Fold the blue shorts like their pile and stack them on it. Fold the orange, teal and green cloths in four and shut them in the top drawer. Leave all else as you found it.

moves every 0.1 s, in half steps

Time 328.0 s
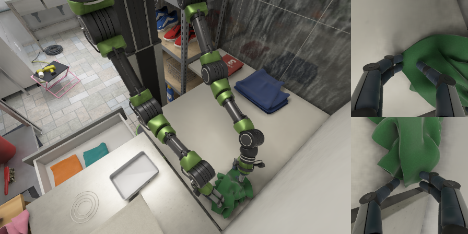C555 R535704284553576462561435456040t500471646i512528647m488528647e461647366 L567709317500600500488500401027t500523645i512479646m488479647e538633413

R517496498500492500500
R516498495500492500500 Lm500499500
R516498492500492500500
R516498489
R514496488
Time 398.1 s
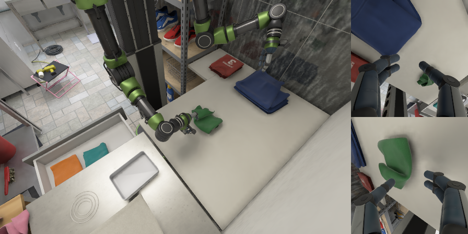C555 R514693378541582539443557441061t500461646i512538647m488539647e428628408 L608646438503599484478485404040t500529645i512472647m488472646e532625478

R512438481475472526500
R512444484474472523500
R513452487472470516500
R515458491470470512500
R515462494470468510500
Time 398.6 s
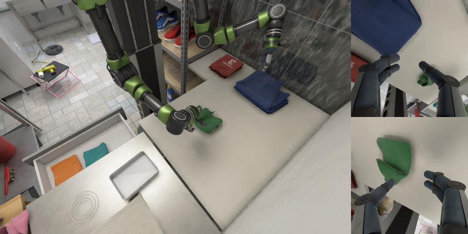C555 R517683375523593529450537422061t500461646i512538647m488539647e432627404 L608646438503599484478485404040t500529645i512472647m488472646e532625478

R517466498470468507500
R520468497470468507500
R522470501470468507500
R525472504470468507500
R526472505469468504500
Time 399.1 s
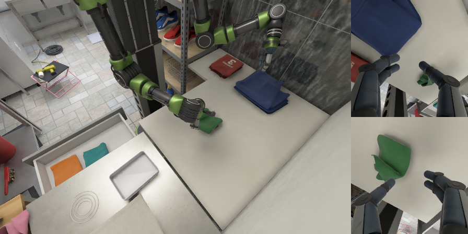C555 R521677374514598513468516407061t500461646i512538647m488539647e437626402 L608646438503599484478485404040t500529645i512472647m488472646e532625478

R528476509469468504500
R530480510468468506500
R531482512470466507500
R530486513472468506500
R527490511476474504500
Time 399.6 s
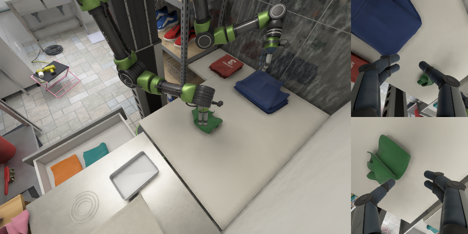C555 R527674376509599495489496401061t500461646i512538647m488539647e443625402 L608646438503599484478485404040t500529645i512472647m488472646e532625478

R520494510482480504500
R511496506489488501500
hold
hold
hold
R497500500
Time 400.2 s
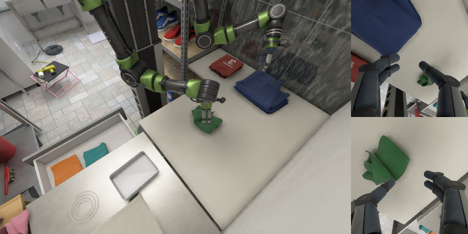C555 R529673377509599489496489401061t500461646i512538647m488539647e446625402 L608646438503599484478485404040t500529645i512472647m488472646e531625478

R499508502e501508498 L497506500e500508500
R499522502e501522498 L497520500e500522500
R497536500e500538500 L497536500e500538500
R497542500e500544500 L496542499e501544498
R497536500e500538500 L496536499e501538498
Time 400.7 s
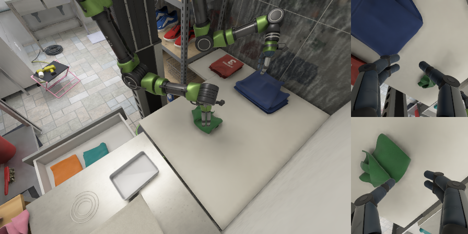C555 R529679377509599489496489401061t500461646i512538647m488539647e446629402 L608651438503599484478485404040t500529645i512472647m488472646e531630478

hold
L496508502
hold
hold
hold
hold
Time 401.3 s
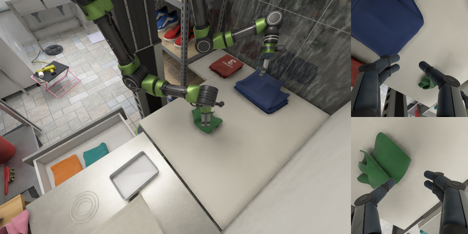C555 R529681377509599489496489401061t500461646i512538647m488539647e446632402 L608653438503599484478485404040t500529645i512472647m488472646e531633478

R502504504500494500500t500503500i500497500m500497500
R508510509499488502500t500505500i500495500m500495500
R516520515498478503500t500505500i500495500
R523528520499470504500t500505500i500495500m500495500
R523532523499464504500t500504499i500497499m500497499
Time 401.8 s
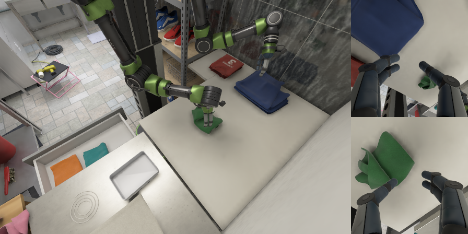C555 R532684379508599489508488401050t500466646i512533647m488534647e449631402 L608653438503599484478485404040t500529645i512472647m488472646e531633478

R526534522499460504500t500511497i500491498m500491498
R523534523498460506500t500503499i500497499m500497499
R524534521496460505500t500499501i500500501m500500501
R521534521498460506500i500503501m500502501
R520534520499460504500
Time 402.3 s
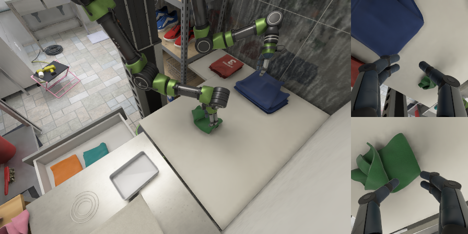C555 R538691383507599490535488407044t500469645i512530647m488531647e457628401 L608653438503599484478485404040t500529645i512472647m488472646e531633478

R520534520502460507500
R518534519507462508500t500499500
R518534519508462509500
R517534518508464509500
R510532513508466509500
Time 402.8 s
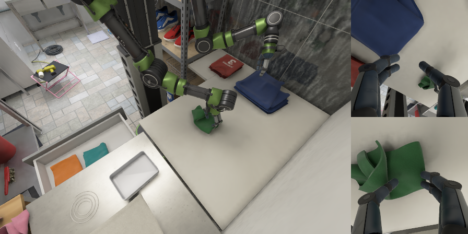C555 R542698387504600495558494419046t500468646i512531647m488531647e468623400 L608653438503599484478485404040t500529645i512472647m488472646e531633478

R505530509508472509500
R501528506
R498526503505490504500
R497522500
R497518500
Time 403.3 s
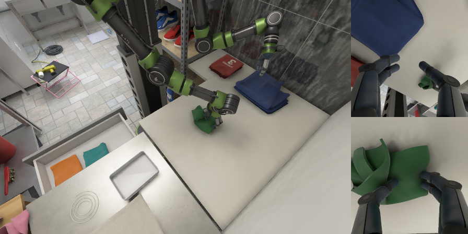C555 R542704388500600499566499425046t500468646i512531647m488531647e475618398 L608653438503599484478485404040t500529645i512472647m488472646e531633478

hold
hold
hold
hold
R493500502502500501500t500496500i500504500m500505500
R492500504t500487500i500513500m500513500
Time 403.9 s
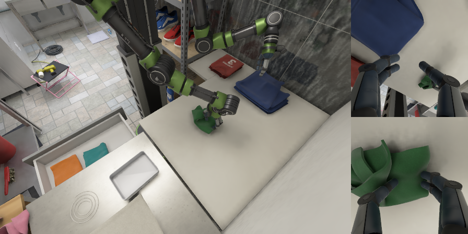C555 R542705388500600500567500425049t500467646i512532647m488533647e476617398 L608653438503599484478485404040t500529645i512472647m488472646e531633478

R491500505t500486500i500514500
R492500507500500500500t500487499i500513499m500508500
R491500508t500491499i500506499
R491498508i500499500m500500499
R492498507t500504500i500496500m500497500
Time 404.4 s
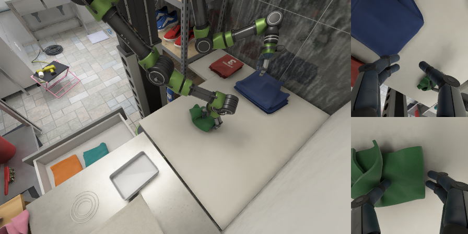C555 R541705389500600500567500425074t500452645i512544646m488542646e475618398 L608653438503599484478485404040t500529645i512472647m488472646e531633478

R492498507t500515499i500490500m500491499
R494504505t500523498i500485499m500485499
R495510504t500503500i500497500m500497500
R497514500t500506500i500492500m500493500
R497514500t500507499i500491499m500492499
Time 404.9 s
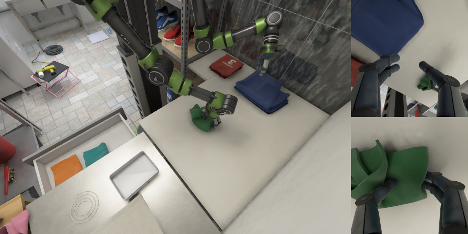C555 R540707390500600500567500425049t500467644i512533646m488532646e475618399 L608653438503599484478485404040t500529645i512472647m488472646e531633478

Rt500507500i500492500m500493500
Rt500503500i500496500
Rt500501501m500498501
hold
Rt500500501
Rm500499500
hold
R498504499502500501500
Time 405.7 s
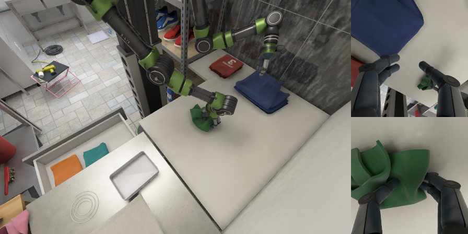C555 R541707390500600500567500425040t500470645i512528646m488526647e476618398 L608653438503599484478485404040t500529645i512472647m488472646e531633478

R498506499505500504500
R498506499508500506500t500500501
R498506499510500507500
R498506499510500507500
R497506500508500506500
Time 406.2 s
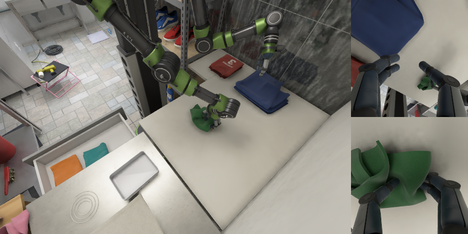C555 R541708390495600506566508426040t500470645i512527646m488526646e482612396 L608653438503599484478485404040t500529645i512472647m488472646e531633478

R494506501506500505500
R494504501i500500501 L497498500
hold
hold
hold
hold
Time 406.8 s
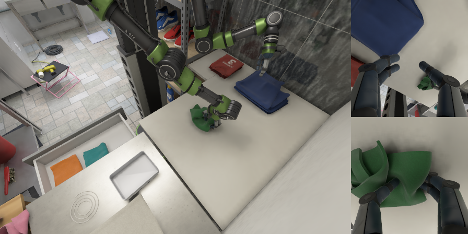C555 R541708390493599508566511426040t500470646i512527647m488526646e487607393 L608653438503599484478485404040t500529645i512472647m488472646e531633478

hold
Rt500506499i500495499m500495499
Rt500515496i500489497m500488497
Rt500524492i500482495m500482495
Rt500525490i500482494m500481494
Rt500521492i500485496m500483495
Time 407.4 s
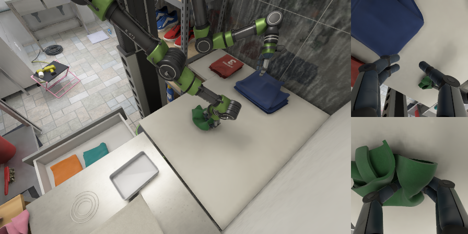C555 R541708390493599508566511426017t500483642i512515643m488517644e487607393 L608653438503599484478485404040t500529645i512472647m488472646e531633478

Rt500518493i500487496m500484495
R497502500
Rt500518493i500488496
Rm500484495
R496504499
Ri500488496
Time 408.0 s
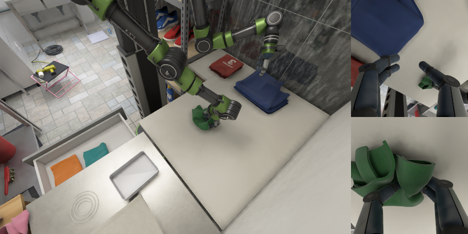C555 R541708390493599508566511426015t500483642i512514644m488515645e488606393 L608653438503599484478485404040t500529645i512472647m488472646e531633478

Rt500519492m500484494
hold
Ri500488495
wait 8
R494498501e490506503 L497494500
R494486501e490492503 L497480500e503482500
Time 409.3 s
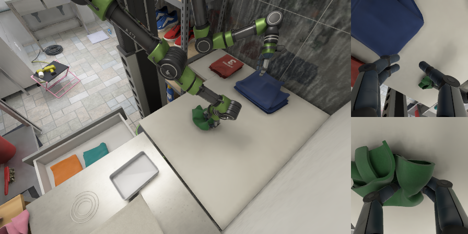C555 R541708390493599508566511426015t500482642i512513644m488515645e489605393 L608653438503599484478485404040t500529645i512472647m488472646e531633478

R494470501e493474502 L497464500e503466500
R497456500e500454500 L497452500e501454498
R497454500i500487495m500484494e501452498 L497454500e501454498
R496466502e501464498 L497468500e501466498
Rt500519492e501478498 Le501480498
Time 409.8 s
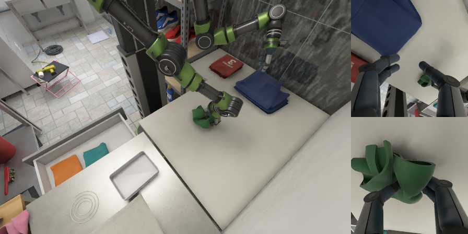C555 R541702390493599508566510426013t500484642i512513644m488515645e488600393 L608646438503599484478485404040t500529645i512472647m488472646e531626478

hold
hold
Rm500483494
hold
hold
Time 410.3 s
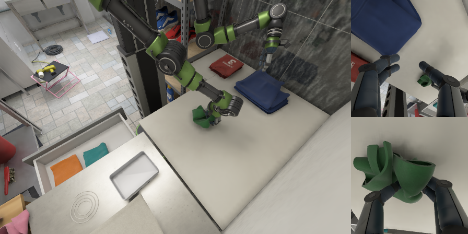C555 R541701390493599508566510426013t500484642i512513644m488515645e488599394 L608645438503599484478485404040t500529645i512472647m488472646e531625478

R497490500496502495500
R494480501492502491500m500483493
R489468501484502488500
R486456502478502483500
R483448502475504480500
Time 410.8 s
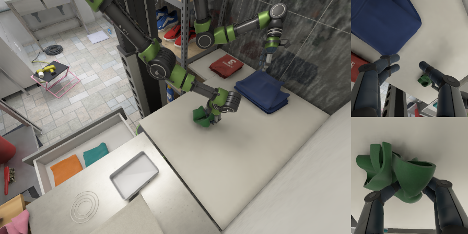C555 R541698389499600501566502425013t500484642i512514645m488515645e475610398 L608645438503599484478485404040t500529645i512472647m488472646e531625478

R484444501474504478500i500486494
R484442498474504478500m500482493
R485442493474504478500 L497498500
R483440492475504480500
R482438491476506482500i500485494
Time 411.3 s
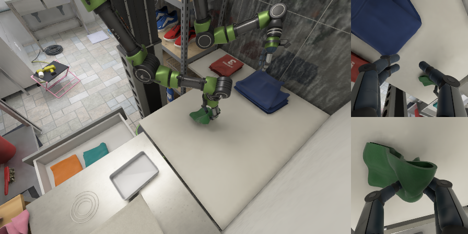C555 R538687388513598484562479425013t500486642i512514645m488516646e458620405 L608645438503599484478485404040t500529645i512472647m488472646e531625478

R480436487476504482500
R479434484477504480500
R476436482477504480500t500517493
R476438482477504480500
R475440480478504483500t500517493m500480491
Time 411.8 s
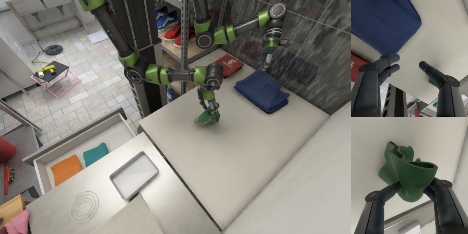C555 R535674385525592469556460428012t500487641i512515646m488517647e447624408 L608645438503599484478485404040t500529645i512472647m488472646e531625478

R474442478481504485500i500483493
R474444475484504485500
R471446472484504485500m500479491
R470446470484504485500
R468448470484504485500
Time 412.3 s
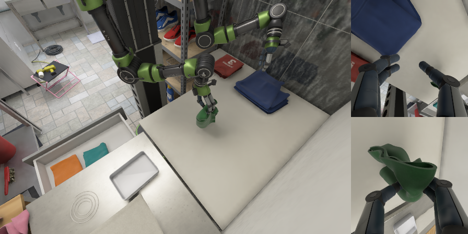C555 R530663380533585458550447432012t500487641i512515646m488517647e438626410 L608645438503599484478485404040t500529645i512472647m488472646e532625478

R471456472484502488500
R474466478487502490500
R484478485
hold
Rt500516493
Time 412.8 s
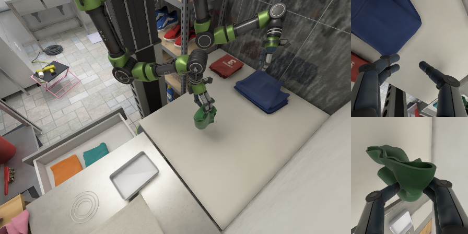C555 R527657375538579452546439435012t500488641i512515646m488517647e433627411 L608645438503599484478485404040t500529645i512472647m488472646e532625478

hold
R497498500498500499500
hold
hold
hold
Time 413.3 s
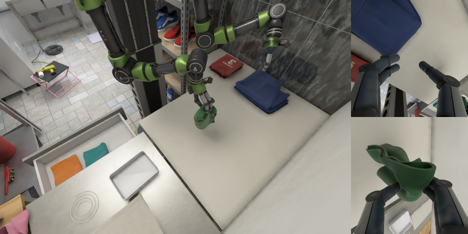C555 R527657375538579451545439436012t500488641i512515646m488517647e433627411 L608645438503599484478485404040t500529645i512472647m488472646e532625478

hold
hold
hold
hold
hold
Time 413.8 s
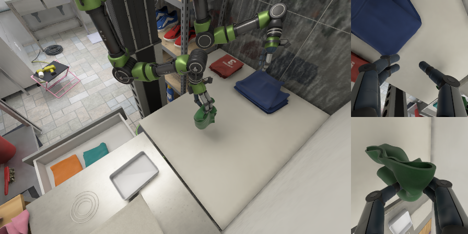C555 R527657375538579451545439436012t500488641i512515646m488517647e433627411 L608645438503599484478485404040t500529645i512472647m488472646e532625478

hold
hold
hold
hold
hold
hold
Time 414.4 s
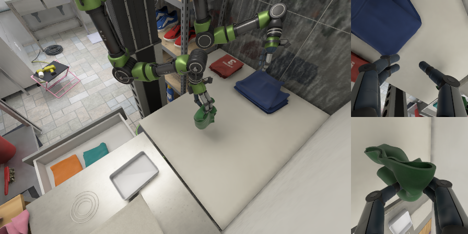C555 R527657375538579451545439436012t500488641i512515646m488517647e433627411 L608645438503599484478485404040t500529645i512472647m488472646e532625478

B499499500
B493495500
B484488500
B473481500
B465475500
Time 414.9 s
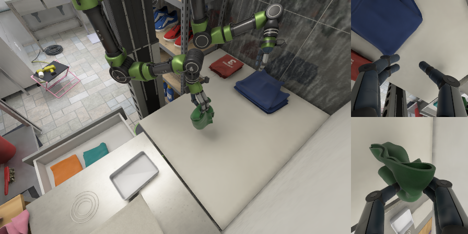C555 R521657377537579452546439435012t500488641i512515646m488517647e426627413 L602646440502599485478485403040t500529645i512472647m488472646e524625480

B457470500
B452465500
B448462499
B447461499
B446462500
